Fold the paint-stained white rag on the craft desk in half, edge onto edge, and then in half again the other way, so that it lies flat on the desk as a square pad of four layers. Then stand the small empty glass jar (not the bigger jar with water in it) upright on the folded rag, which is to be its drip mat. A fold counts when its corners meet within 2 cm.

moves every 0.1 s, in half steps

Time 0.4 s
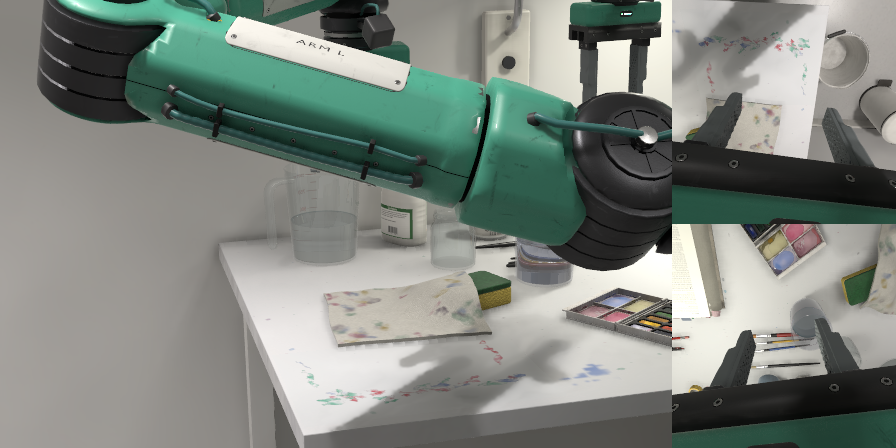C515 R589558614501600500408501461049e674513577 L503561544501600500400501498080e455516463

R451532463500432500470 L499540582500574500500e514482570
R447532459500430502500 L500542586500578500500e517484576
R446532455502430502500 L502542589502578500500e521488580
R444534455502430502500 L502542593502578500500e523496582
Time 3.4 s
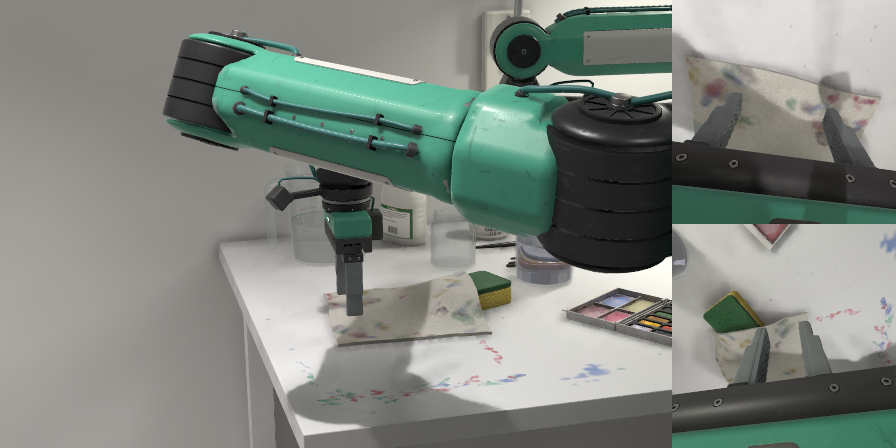C515 R555590590500600500514500401029e647532578 L499618599500600500486500599080e472533515

L500524498
L500508498
L502500500
L502500498
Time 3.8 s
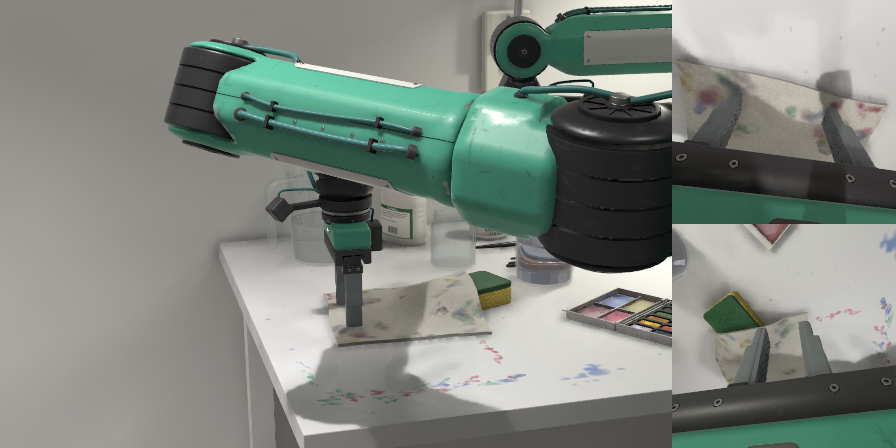C515 R555590590500600500514500401029e647532578 L499622599500600500486500599080e472535515

L502502498
L500502498
hold
hold
L502500498
hold
L502502498
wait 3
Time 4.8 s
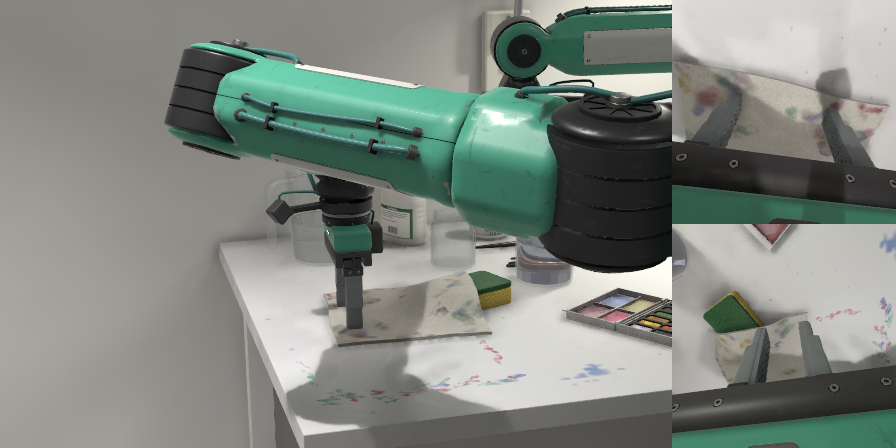C515 R555590590500600500514500401029e647532578 L499623599500600500486500599080e472536515

L498500498
L490502497
L480502498
L464502497
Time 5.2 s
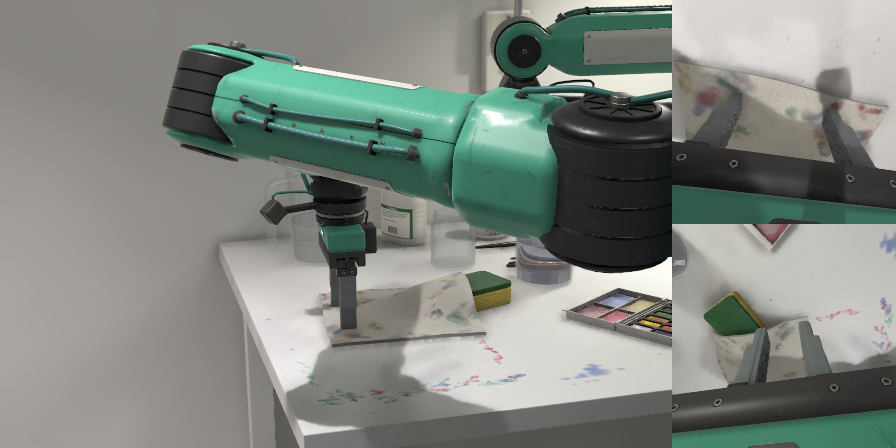C515 R555590590500600500514500401029e647532578 L496623599500600500486500599080e471536515

L452502494
L446502493
L448502493
L458502494
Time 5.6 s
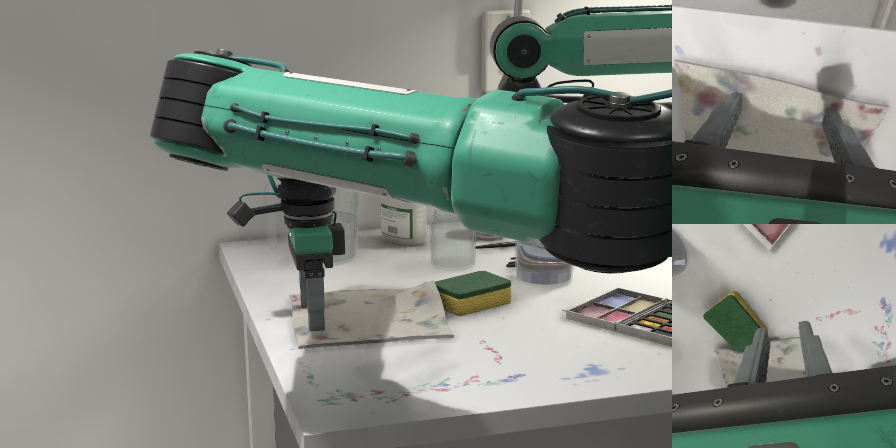C515 R555590590500600500514500401029e647532578 L486623598500600500486500599080e469537511

L468502495
L482502496
hold
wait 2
L494502497500496500500
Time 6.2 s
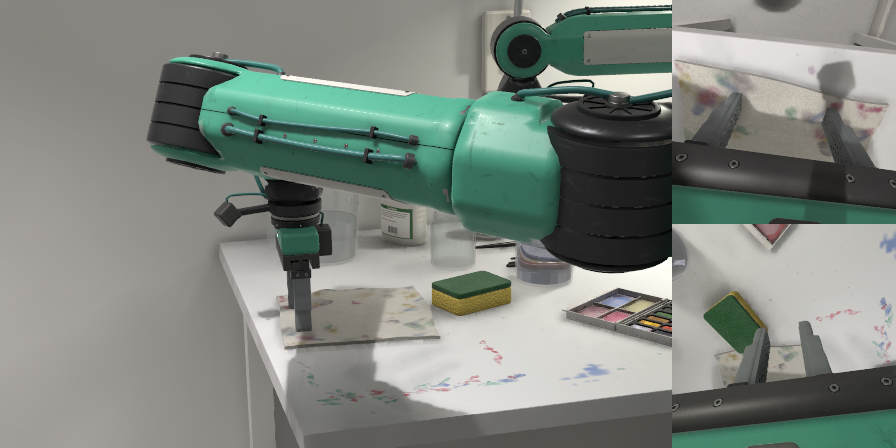C515 R555590590500600500514500401029e647532578 L483623598500600500486500599080e468538510

L484502497500490500500
L478502494500484500500
L480502494498484502500
L486502495498488502500
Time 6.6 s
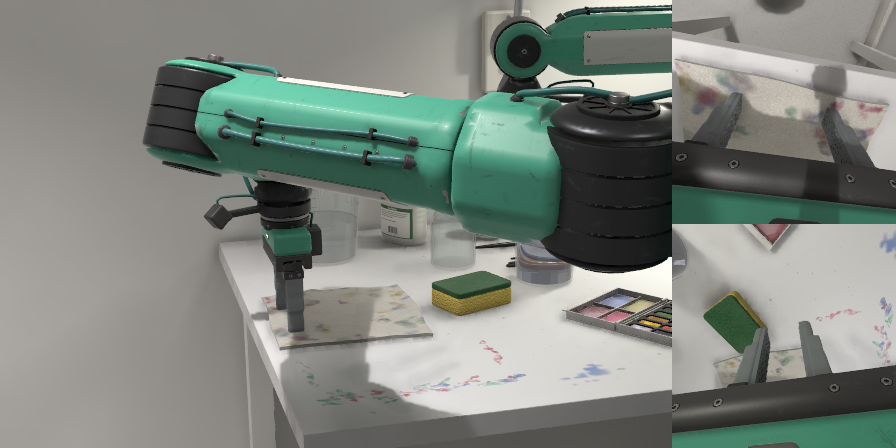C515 R555590590500600500514500401029e647532578 L479623597500600500477500597080e467538509

L494502497
hold
hold
R480508496500498504500 L502482496
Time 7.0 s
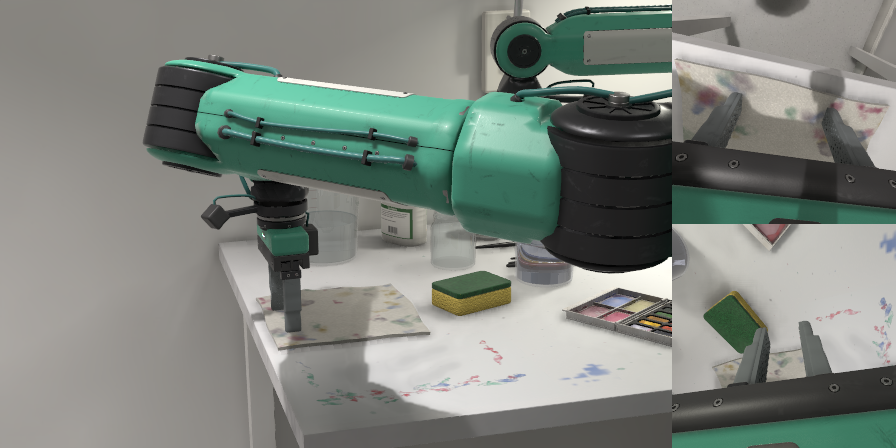C515 R555590590500600500514500401029e647532578 L478623597500600500475500597080e467539509

R459518492499496508500e465516493 L503460490500500500490
R437526488499496512500e455522488 L504442478500502500490
R429528490499496514500e445530485 L506436460500504500460
R419534487497496516500e436540480 L509438443500504500460
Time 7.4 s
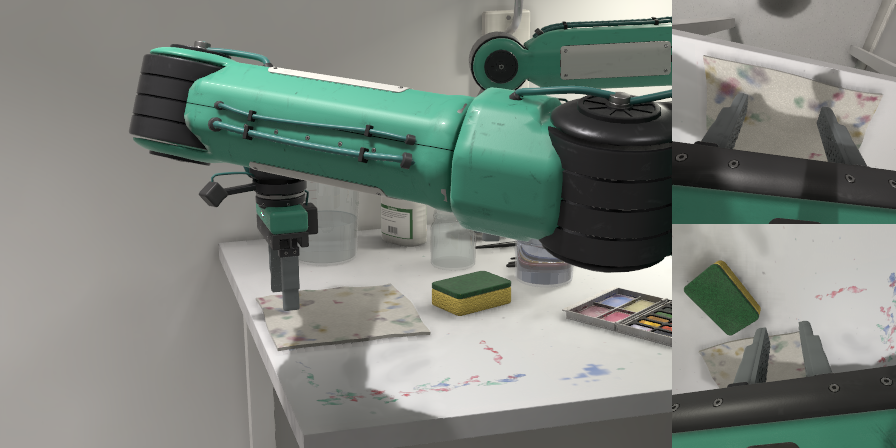C515 R545594589494600499516500401029e639536576 L478615594500600500476500597069e464534504

R415534488497494516500e436536474 L508446432500504500469
R415536488499494516500 L510462429500504500500e475486442
R423530489499496514500 L510472435498504500500
R453518492499498510500 L508484459
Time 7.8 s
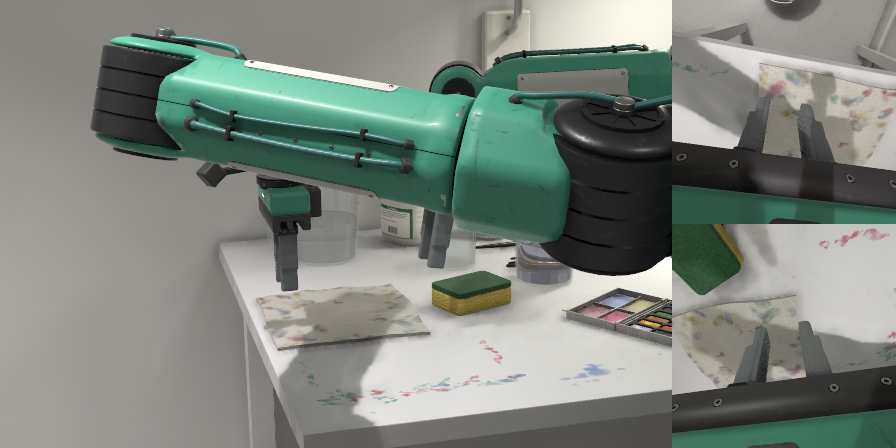C515 R525602586483598496520500402029e626543570 L480605579500600501479499598029e459530491

hold
L504498498
L504498500500500500500
hold
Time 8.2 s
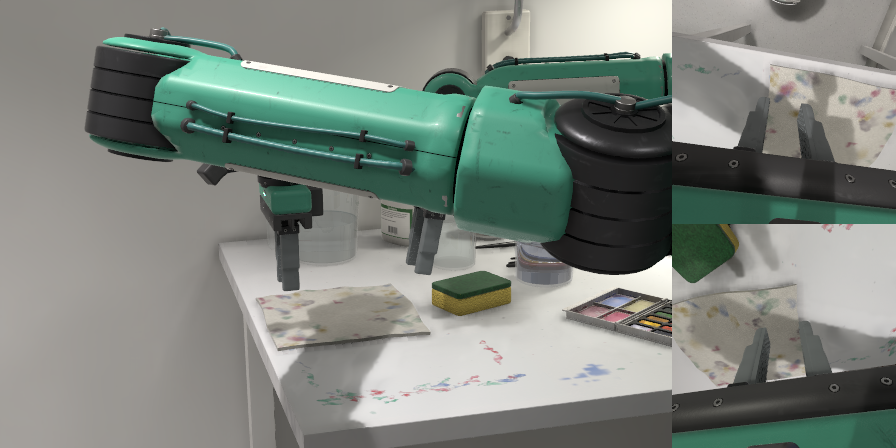C515 R523603586481598496521500402029e625544569 L481604578500600500479500598029e458530489

hold
L500498498
R502498498
hold
L502496496
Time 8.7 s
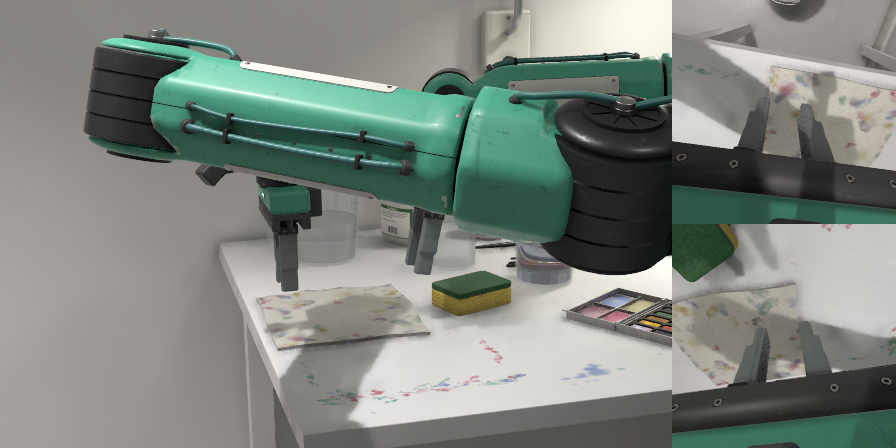C515 R523603586481598496521500402029e625544569 L480604577500600500479500598029e458530489

hold
hold
R502512498 L502512498
R500536498 L500536498
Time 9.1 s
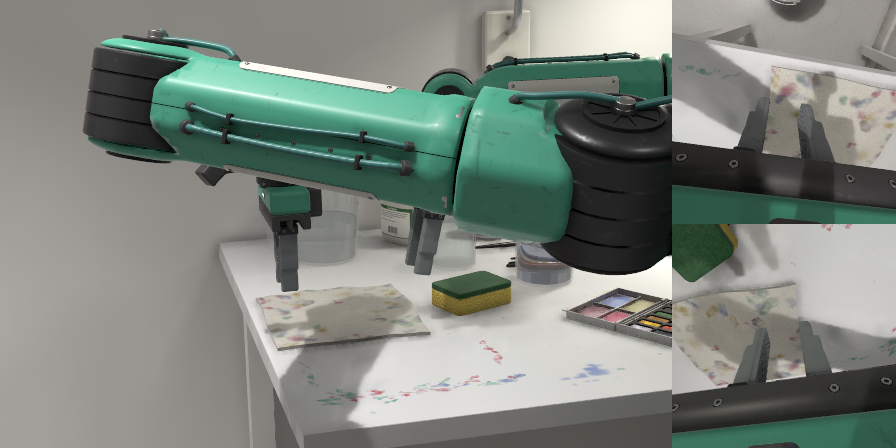C515 R523604586481598496521500402029e625545569 L480605577500600500479500598029e458531489

R498558498 L500556498
R498566500 L500564498
R500562500 L502560496
R500548498 L502548496502502500500
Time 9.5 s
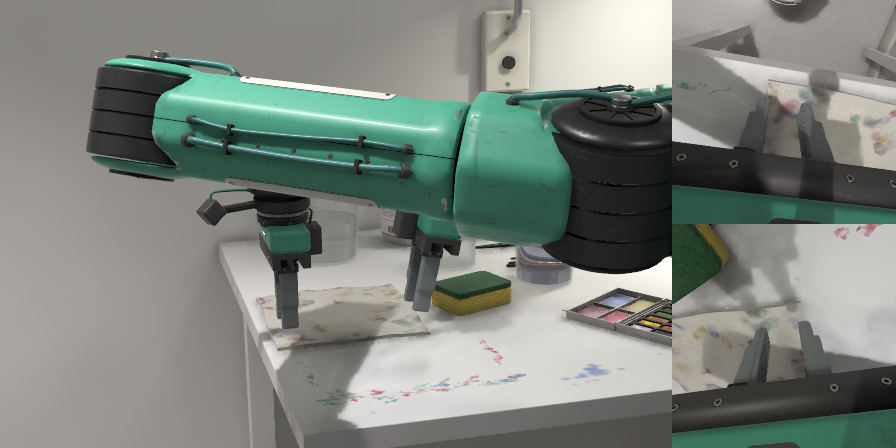C515 R522617586481598496521500402029e624553568 L480618577500600500479500598029e458536491

R500532498 L502530498
R502516498 L500516496
R502506498 L502506498
R502502498 L502504498
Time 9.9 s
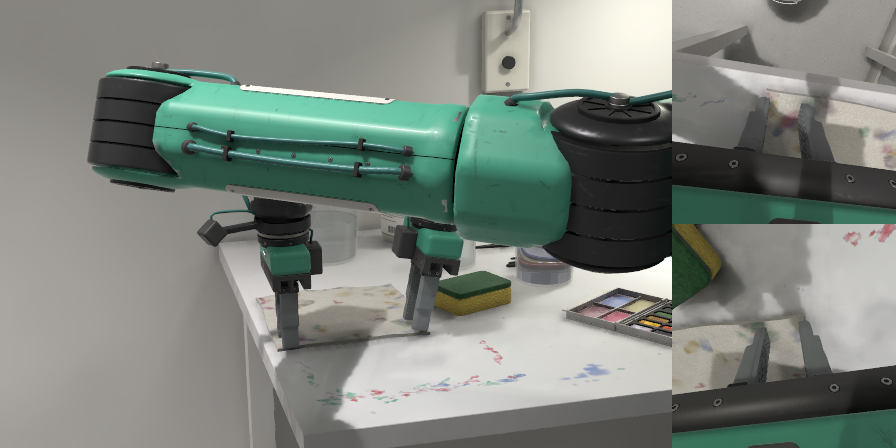C515 R522622586481598496521500402029e623556568 L480623577500600500480500598029e458538491

R500502498 L502504498
R500504500 L502504498
hold
hold
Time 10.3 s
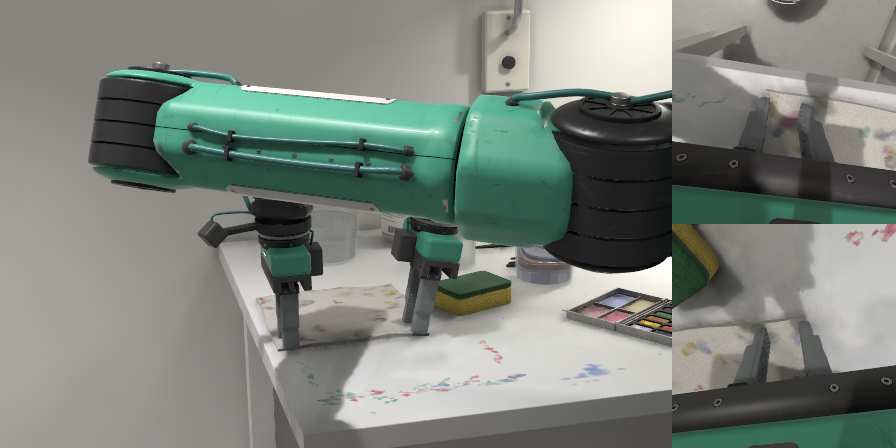C515 R522623586481598496521500402029e622556567 L480623577500600501480499598028e458538491

hold
R502500498
R502502498
hold
R502502498
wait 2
R502504500500500500490 L500504498498500500490
R502504500500500500490 L500504498498500500490
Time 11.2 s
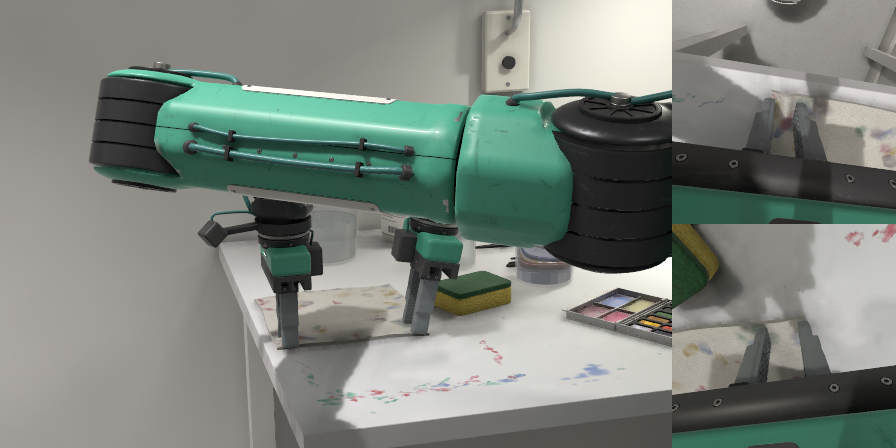C515 R522623586481598496521500402020e622556567 L480623577500600500480500598019e458538491

R502502498500500500490 L500504498500500500490
R502502498500500500490 L502504498500500500491
R502504498500500500491 L500504496500500500495
R504504498500500500495 L500504496498500500495
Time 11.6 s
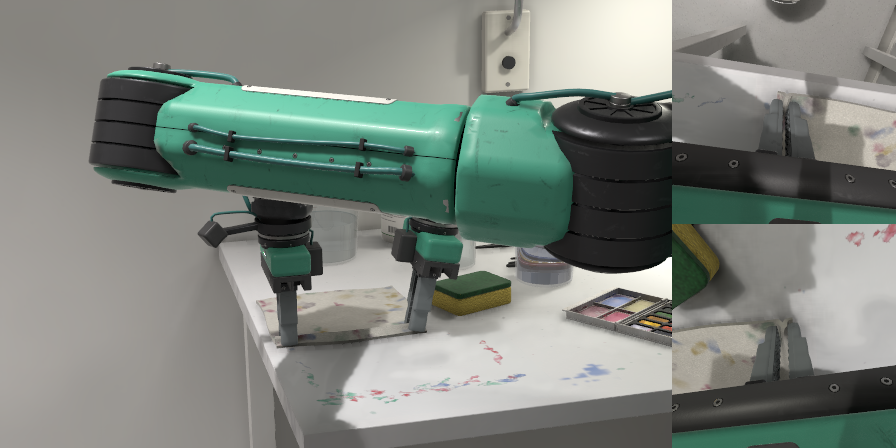C515 R522623586481598497521501402004e622556567 L480623577500600501480499598004e458538491

hold
hold
hold
L500504496500500500490
R502504498498502500490
